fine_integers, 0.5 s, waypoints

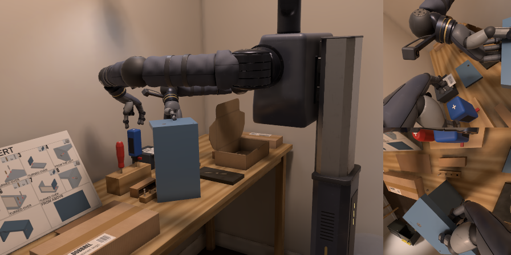R 456 75 270, -79 61 1, 9 12 -99, 9, tips 17 35 123, 22 60 125, 5 58 125, -13 56 122, -27 56 109. L 647 93 251, 0 1 -100, -4 100 1, 64, tips 15 -7 124, 24 -86 125, 6 -87 125, -10 -40 66, -21 -39 59. Base. Camera -384 1145 569, 56 -79 -23, -82 -57 -4
45584,7469,27027,-13754,-8075,5922,946,1715,3474,12349,2162,6042,12483,510,5798,12469,-1282,5561,12162,-2730,5597,10900,64688,9323,25109,-569,31390,163,6396,1462,-734,12410,2380,-8602,12505,648,-8658,12505,-1012,-4039,6608,-2135,-3883,5944,0,0,0

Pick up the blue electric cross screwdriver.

45484,7626,26806,-13854,-8045,5992,0,2199,7256,10253,2031,4409,11851,507,4483,11773,-1182,4960,11862,-2718,5584,10896,64654,9400,16485,-702,31397,171,6217,1467,-807,12406,2374,-8542,12497,648,-8559,12505,-1016,-4041,6625,-2099,-3887,5942,-2,0,-1
